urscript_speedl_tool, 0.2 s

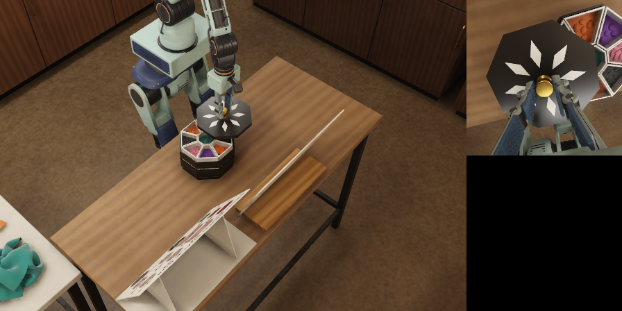R -19 1301 1234, 0 100 1, -66 0 -75, 28. Base. Camera 1479, 1 78 62, 100 -1 0

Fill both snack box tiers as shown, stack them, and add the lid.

speedl(in_tool([0.010, 0.107, 0.001, 0.00, 0.00, 0.00]), a=5)
rq_move(255)
set_base([0.000, 0.000, 0.00])
